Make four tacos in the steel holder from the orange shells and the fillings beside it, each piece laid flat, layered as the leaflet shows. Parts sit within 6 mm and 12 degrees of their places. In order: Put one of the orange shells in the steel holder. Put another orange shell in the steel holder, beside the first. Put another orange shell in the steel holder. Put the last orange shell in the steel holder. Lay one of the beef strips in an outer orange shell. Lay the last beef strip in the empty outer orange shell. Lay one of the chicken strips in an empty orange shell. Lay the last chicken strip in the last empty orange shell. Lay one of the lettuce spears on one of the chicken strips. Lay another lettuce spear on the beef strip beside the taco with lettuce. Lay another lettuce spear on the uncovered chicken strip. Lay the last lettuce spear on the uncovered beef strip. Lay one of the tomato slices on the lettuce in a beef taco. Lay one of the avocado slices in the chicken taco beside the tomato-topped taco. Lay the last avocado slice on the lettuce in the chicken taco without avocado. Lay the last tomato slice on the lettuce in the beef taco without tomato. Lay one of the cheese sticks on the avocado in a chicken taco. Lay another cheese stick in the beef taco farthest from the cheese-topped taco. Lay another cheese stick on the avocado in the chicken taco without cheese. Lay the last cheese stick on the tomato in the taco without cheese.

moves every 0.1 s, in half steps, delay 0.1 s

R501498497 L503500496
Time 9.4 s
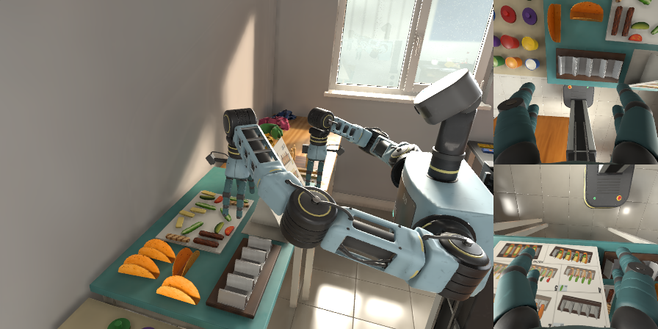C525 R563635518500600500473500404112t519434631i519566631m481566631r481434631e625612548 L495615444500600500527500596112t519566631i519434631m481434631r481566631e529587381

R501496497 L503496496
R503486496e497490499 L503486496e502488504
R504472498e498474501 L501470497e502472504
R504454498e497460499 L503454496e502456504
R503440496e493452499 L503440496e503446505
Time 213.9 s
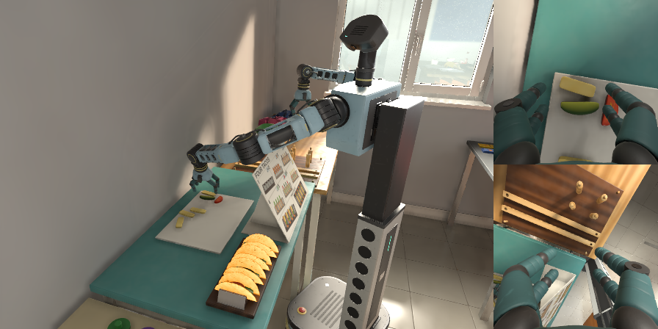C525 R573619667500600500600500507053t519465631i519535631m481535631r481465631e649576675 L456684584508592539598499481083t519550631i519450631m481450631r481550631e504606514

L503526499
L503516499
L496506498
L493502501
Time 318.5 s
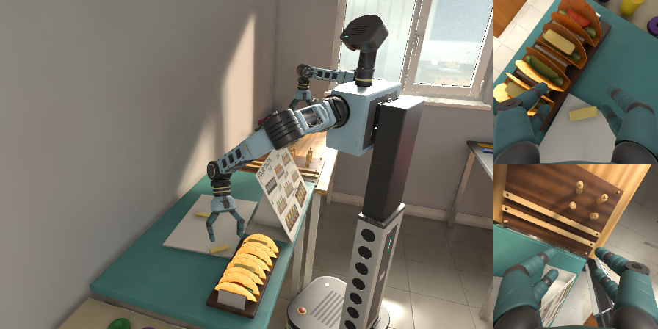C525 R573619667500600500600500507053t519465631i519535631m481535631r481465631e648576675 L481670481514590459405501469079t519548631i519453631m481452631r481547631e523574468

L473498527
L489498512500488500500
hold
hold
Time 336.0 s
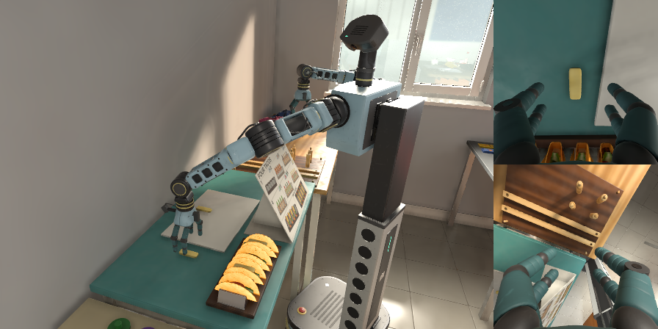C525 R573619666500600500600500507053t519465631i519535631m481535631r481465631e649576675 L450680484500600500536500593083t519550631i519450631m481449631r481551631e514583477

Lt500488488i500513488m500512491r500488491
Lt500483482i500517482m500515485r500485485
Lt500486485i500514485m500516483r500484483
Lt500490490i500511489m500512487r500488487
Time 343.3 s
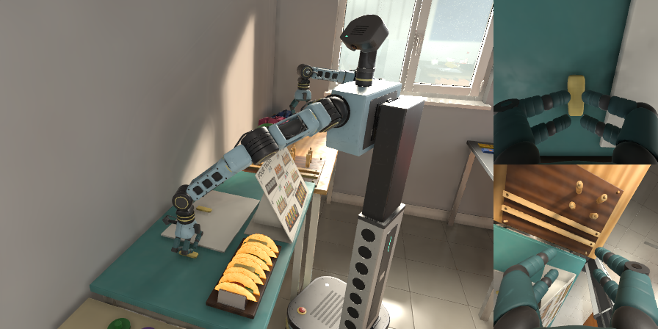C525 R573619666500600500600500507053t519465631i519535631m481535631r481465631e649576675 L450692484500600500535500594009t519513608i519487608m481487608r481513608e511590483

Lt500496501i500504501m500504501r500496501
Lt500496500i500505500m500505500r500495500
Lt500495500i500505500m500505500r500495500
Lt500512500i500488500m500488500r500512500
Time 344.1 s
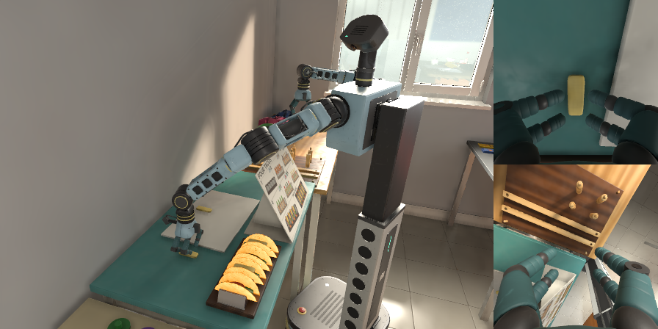C525 R573619666500600500600500507053t519465631i519535631m481535631r481465631e649576675 L450692484500600500535500594030t519523609i519477609m481477609r481523609e511590483

hold
L503502499
L502510501
L502518501
L502522501
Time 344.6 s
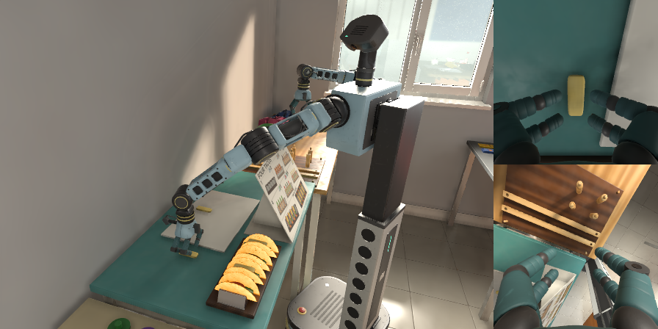C525 R573619666500600500600500507053t519465631i519535631m481535631r481465631e649576675 L450693484500600500535500594031t519524609i519476609m481476609r481524609e511592483

L502520501
L502514501
hold
hold
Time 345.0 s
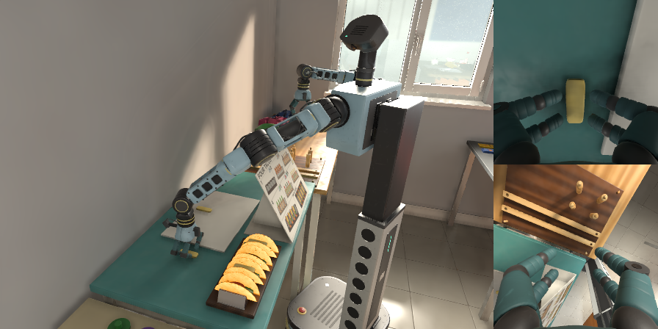C525 R573619666500600500600500507053t519465631i519535631m481535631r481465631e649576675 L450696484500600500535500594031t519524609i519476609m481476609r481524609e510594485

hold
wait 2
L503504499
L503508499
L503512499
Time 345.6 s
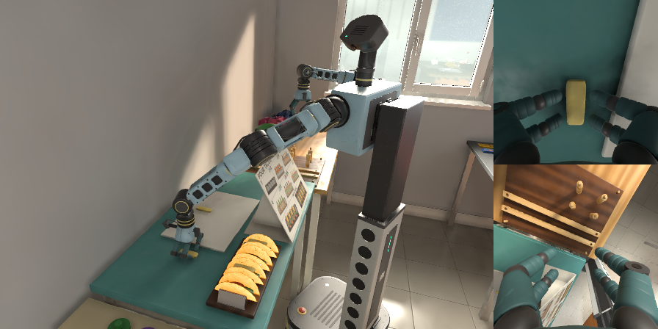C525 R573619666500600500600500507053t519465631i519535631m481535631r481465631e649576675 L450697484500600500535500594031t519524609i519476609m481476609r481524609e510595486

L502512501
L502512501
L503498499
hold
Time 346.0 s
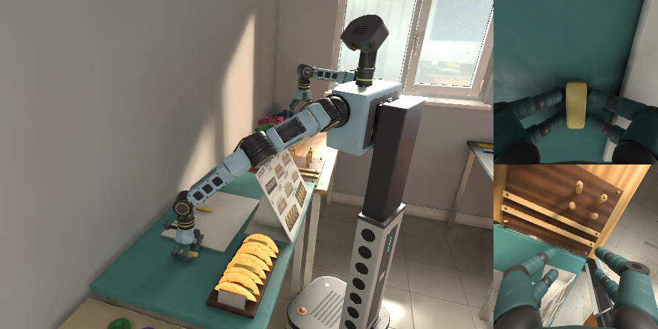C525 R573619667500600500600500507053t519465631i519535631m481535631r481465631e648576675 L450698484500600500535500594031t519523609i519476609m481476609r481524609e510596487

hold
hold
hold
L504498502
L504498502t500495500i500505500m500505500r500495500
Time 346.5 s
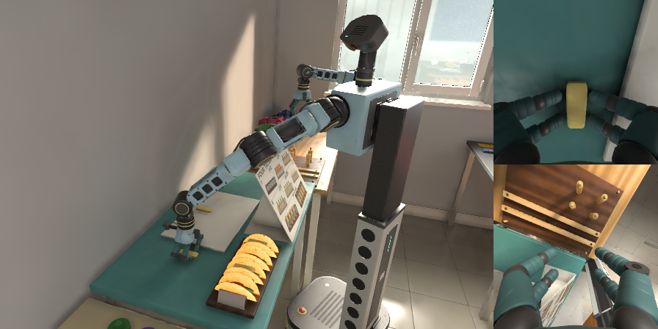C525 R573619666500600500600500507053t519465631i519535631m481535631r481465631e649576675 L449698484500600500535500594031t519524609i519476609m481476609r481524609e510595486

hold
hold
Li500502499m500502499r500498499
hold
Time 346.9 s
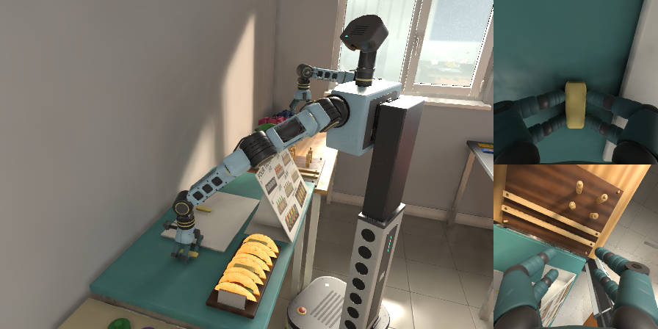C525 R573619666500600500600500507053t519465631i519535631m481535631r481465631e649576675 L450698484500600500535500594022t519519609i519480609m481480609r481519609e510595486

Lt500499499i500502499m500502499r500498499
Lr500499500
Li500501500
Lt500499500m500501500
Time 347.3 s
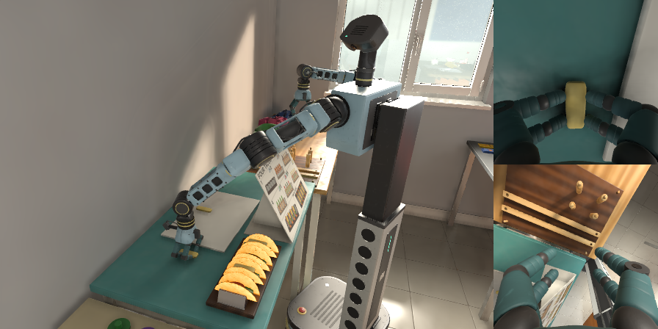C525 R573619666500600500600500507053t519465631i519535631m481535631r481465631e649576675 L449698484500600500535500594022t519519608i519481608m481481608r481519608e510595486

hold
hold
L503490499
L504480502
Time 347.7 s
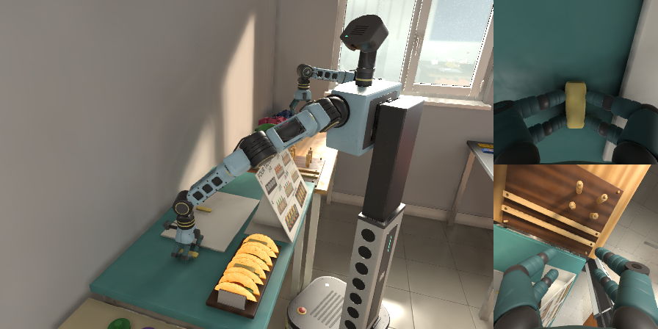C525 R573619666500600500600500507053t519465631i519535631m481535631r481465631e649576675 L450698484500600500535500594022t519519609i519481609m481481609r481519608e510595486

L509474505502498501500
L516474508502494501500
L528480516502486501500
L536488523500480500500
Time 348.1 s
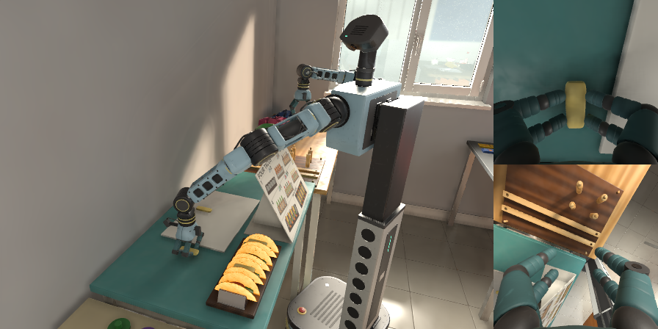C525 R573619666500600500600500507053t519465631i519535631m481535631r481465631e649576675 L451694485500600500532500595022t519519609i519481609m481481609r481519609e511591483

L546494528500474500500
L551496533500468500500i500500501m500500501r500500501
L561498535500462500500
L558498532500464500500
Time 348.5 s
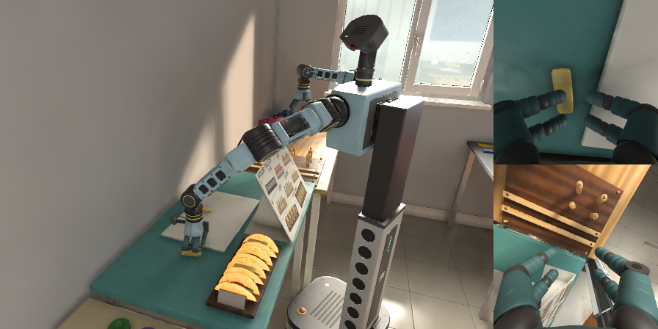C525 R573619666500600500600500507053t519465631i519535631m481535631r481465631e649576675 L458694490499600500517500599021t519518609i519481609m481481609r481519609e514586478

L543498522t500501500
hold
hold
hold
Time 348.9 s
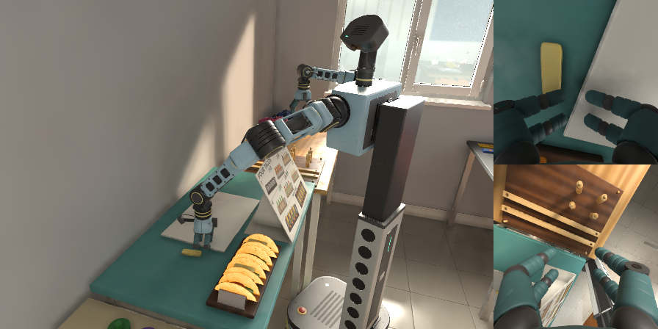C525 R573619666500600500600500507053t519465631i519535631m481535631r481465631e648576675 L463694493499600500506500600022t519519609i519481609m481481609r481519609e515584476

hold
L503482499
L501466498500494500500
L495454493500476500500
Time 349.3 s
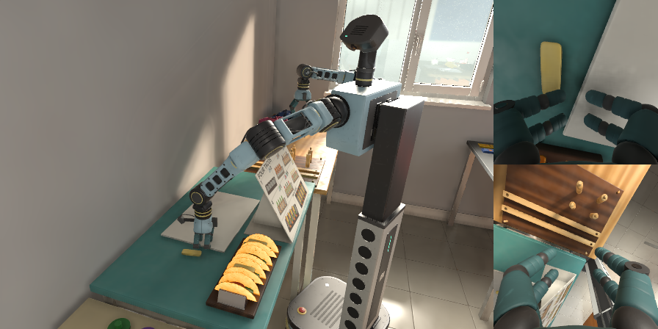C525 R573619666500600500600500507053t519465631i519535631m481535631r481465631e648576675 L463692492499600500506500600022t519519609i519481609m481481609r481519609e515583476

L488450487500454500500
L480456481500432500500
L477462479499420502500
L474470476499412502500
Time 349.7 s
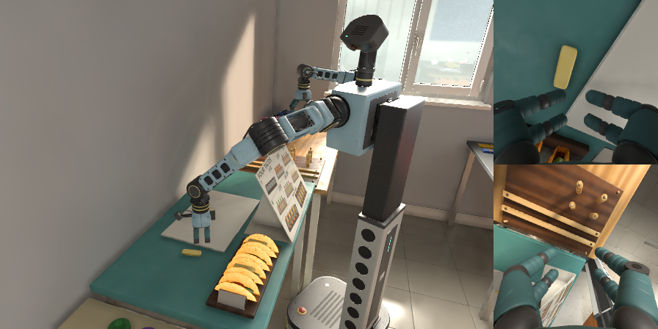C525 R573619666500600500600500507053t519465631i519535631m481535631r481465631e648576675 L460685490499600499476500597022t519519609i519481609m481481609r481519609e517580474

L474472476499410502500
L475472474499410502500
L474472476499410502500
L474472476498410504500
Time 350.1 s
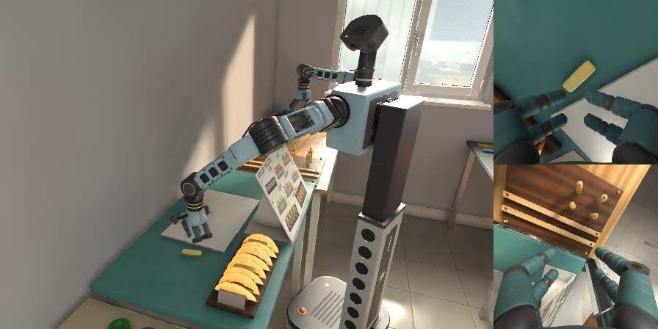C525 R573619666500600500600500507053t519465631i519535631m481535631r481465631e648576675 L456681486499600499434500575022t519519609i519481609m481481609r481519609e517580474

L474474476498410504500
L476474477496412503500
L478476477497420501500
L484480483497436501500
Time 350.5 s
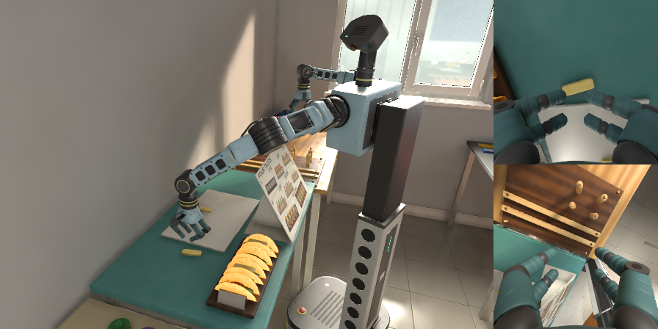C525 R573619666500600500600500507053t519465631i519535631m481535631r481465631e649576675 L452677482499600497407500536022t519519609i519481609m481481609r481519609e516580475

L488486487499454502500
hold
L500496496500486500500
hold
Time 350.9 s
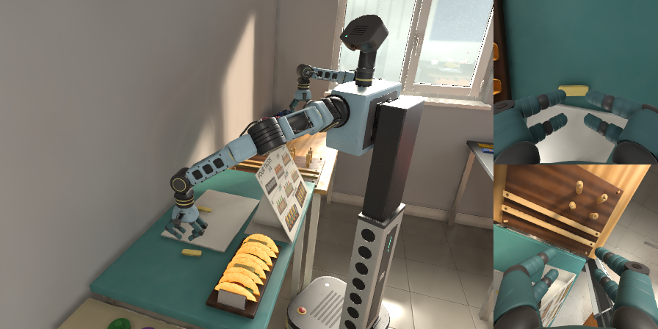C525 R573619666500600500600500507053t519465631i519535631m481535631r481465631e649576675 L450676481499600496401500517022t519519609i519481609m481481609r481519609e516581475

L503498499
hold
hold
Lt500501503i500499502m500499502r500501502
Lt500510513i500489513m500489513r500511513
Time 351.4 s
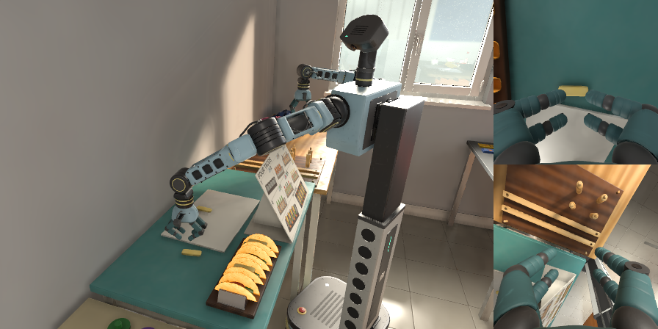C525 R573619666500600500600500507053t519465631i519535631m481535631r481465631e649576675 L450676481500600496401500516022t519519609i519481610m481481610r481519610e515581475

Lt500525520i500472521m500471521r500529521
Lt500539518i500460518m500460518r500540518
Lt500533510i500465510m500465510r500535510
Lt500519502i500480502m500481502r500519502
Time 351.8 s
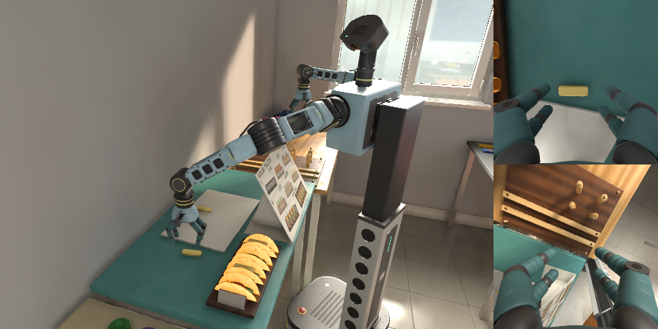C525 R573619666500600500600500507053t519465631i519535631m481535631r481465631e649576675 L450676481500600496401500516097t519557632i519444632m481444632r481556632e515581475

Li500493500m500493500r500507500
Lt500504499i500496499m500495499r500505499
hold
Lt500489500i500511500m500511500r500489500
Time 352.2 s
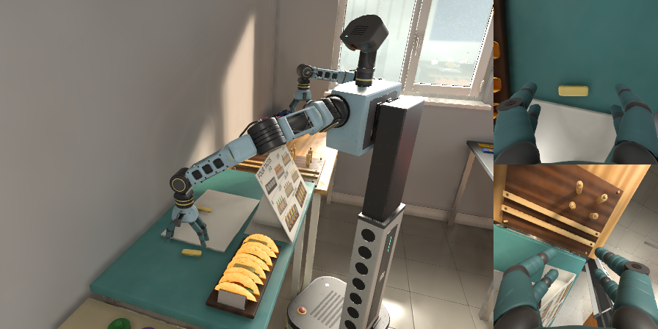C525 R573619666500600500600500507053t519465631i519535631m481535631r481465631e649576675 L450676481500600496401500516112t519565631i519436631m481435631r481565631e515581475

Lt500488500i500512500m500512500r500488500
Lt500489500i500511500m500511500r500489500
Lt500492499i500509499m500509499r500491499
Lt500493500i500512501m500512501r500488501
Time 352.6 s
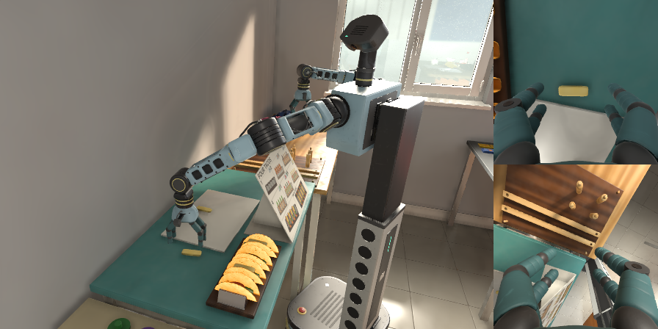C525 R573619666500600500600500507053t519465631i519535631m481535631r481465631e649576675 L450676481500600496401500516086t519551631i519449631m481448631r481552631e515581475

Lt500497500i500503500m500503500r500497500
Lt500491500i500513500m500513500r500487500
Lt500500499i500498499m500499499r500501499
L503504499m500497499r500503499
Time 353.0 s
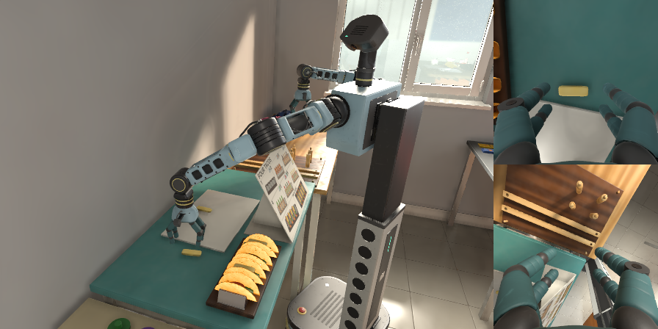C525 R573619666500600500600500507053t519465631i519535631m481535631r481465631e649576675 L450676481500600496401500516069t519544631i519459632m481458632r481542632e515581475

L504514500t500504500
L506532501
L509552500
L509566500
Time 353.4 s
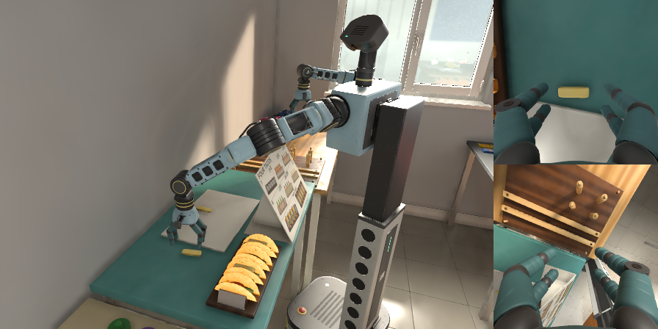C525 R573619666500600500600500507053t519465631i519535631m481535631r481465631e649576675 L450680481500600497401500516078t519548631i519453631m481453631r481547631e514583477

L509570500499502502500
L506562501
L504548500
L503530499
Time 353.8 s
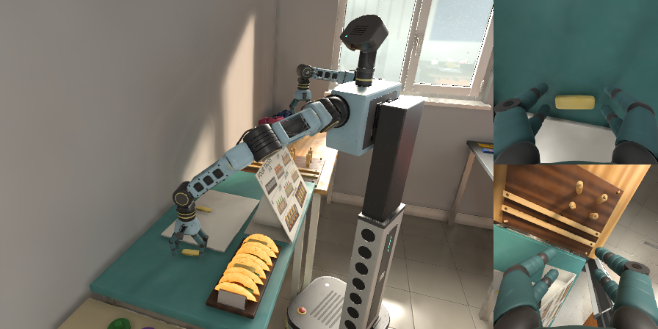C525 R573619666500600500600500507053t519465631i519535631m481535631r481465631e649576675 L451690481500600496401500517079t519548631i519453631m481452631r481547631e512589480

L504516500
hold
hold
hold
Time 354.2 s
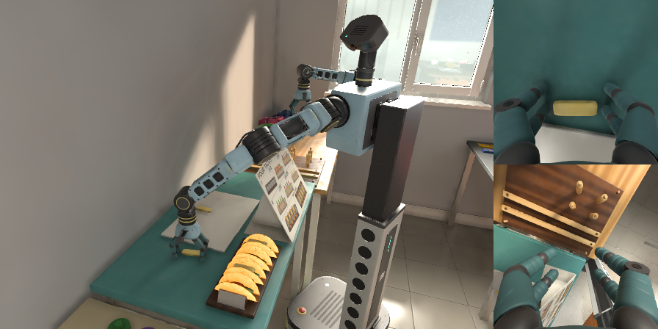C525 R573619666500600500600500507053t519465631i519535631m481535631r481465631e649576675 L451692481499600496401500517079t519548631i519453631m481452631r481548631e512590481

Lt500495500i500505500m500506500r500494500
hold
Lt500495500i500505500
Lt500498500i500503500
Lt500498500i500503500m500504500r500496500
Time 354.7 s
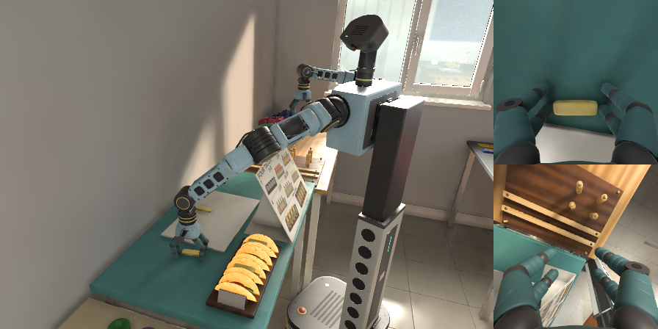C525 R573619666500600500600500507053t519465631i519535631m481535631r481465631e648576675 L451692481499600496401500517067t519542631i519458631m481457631r481543631e512590481

Li500503500
Lt500498500i500503500m500504500r500496500
Lt500499500i500501500m500502500r500498500
Li500499500
Li500499500m500503501r500498501
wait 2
L503500504500504500500t500498500i500503500m500504500r500496500
L504500509500508500500m500503500r500497500
L505500516500516500500
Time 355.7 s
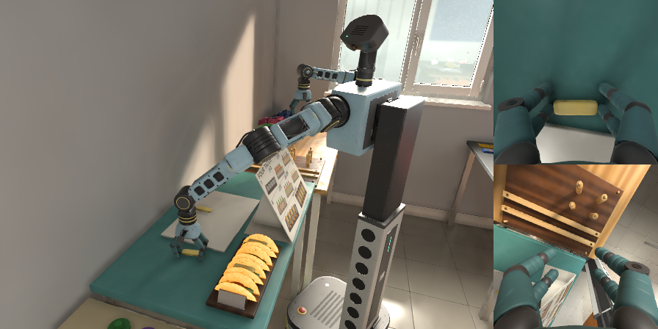C525 R573619666500600500600500507053t519465631i519535631m481535631r481465631e648576675 L451692481499600496402500517063t519540631i519461631m481458631r481542631e512590481

L508500524500522500500r500497500
L510498530500526500500
L510498532500528500500
L511498528500524500500
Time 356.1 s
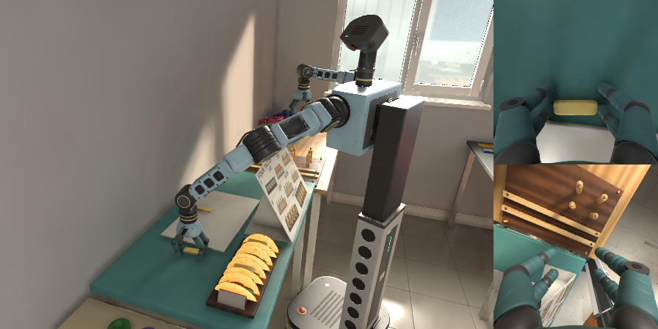C525 R573619666500600500600500507053t519465631i519535631m481535631r481465631e648576675 L452692484499600496404500528060t519539631i519462631m481458631r481541631e512589481

L510498521500518500500
L507498513500512500500
hold
hold
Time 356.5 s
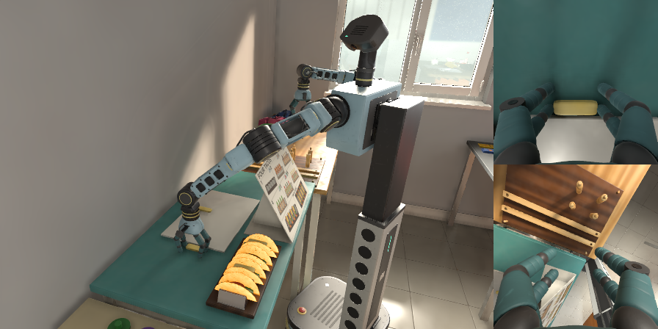C525 R573619666500600500600500507053t519465631i519535631m481535631r481465631e648576675 L453692488499600496407500538060t519539631i519462631m481458631r481541631e512588480

hold
L502492501
L503486499
L503480499
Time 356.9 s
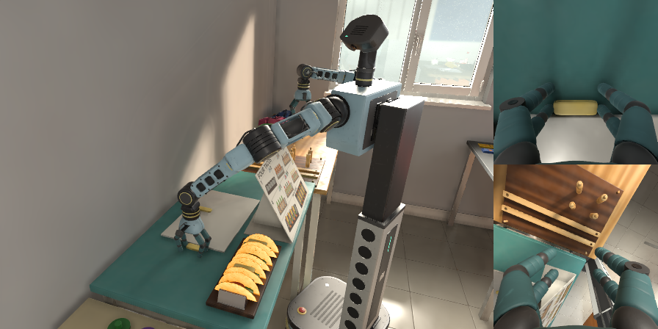C525 R573619666500600500600500507053t519465631i519535631m481535631r481465631e649576675 L453692488499600497408500538060t519539631i519462631m481458631r481541631e513588480

L505478503
L508482515
L514488530
L520494544
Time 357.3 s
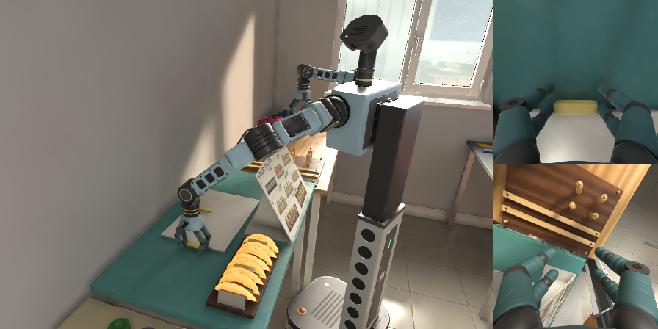C525 R573619666500600500600500507053t519465631i519535631m481535631r481465631e649576675 L454689489499600496408500538060t519539631i519462631m481458631r481541631e513586479

L525498553
L524502550
L519504541
L513504527
